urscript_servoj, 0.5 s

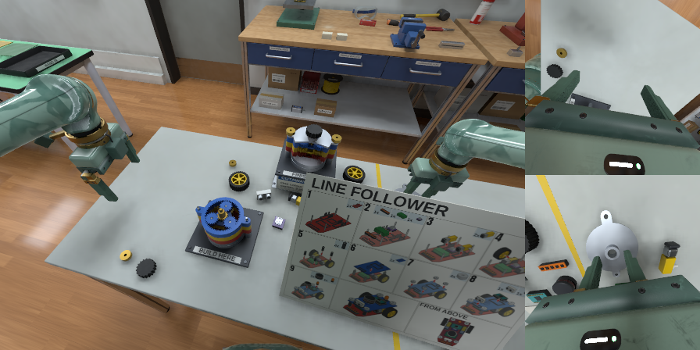R joints 89 57 -108 74 114 -76 48, 510 -440 45, 0 0 -100, -18 -98 0, 40. L joints 73 58 -67 97 115 -114 -20, 490 341 149, 1 0 -100, 100 -6 1, 110. Torso joints 335. Base. Head 0 50. Camera 144 0 567, 64 0 -77, 0 -100 0
servoj([1.5454, 0.9947, -1.8933, 1.2880, 1.9942, -1.3249, 0.8460]) # right
rq_move(161) # right
servoj([1.2687, 1.0089, -1.1764, 1.7011, 2.0061, -1.9823, -0.3404]) # left
rq_move(0) # left
set_torso([0.335])
set_base([0.000, 0.000, 0.0000])
set_head([0.0017, 0.8725])

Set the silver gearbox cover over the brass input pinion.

servoj([1.5017, 0.9538, -1.9187, 1.2241, 1.9896, -1.2507, 0.7973]) # right
servoj([1.2666, 1.0082, -1.1764, 1.7002, 2.0039, -1.9804, -0.3419]) # left
set_base([0.000, 0.000, 0.0005])
set_head([-0.0009, 0.8745])
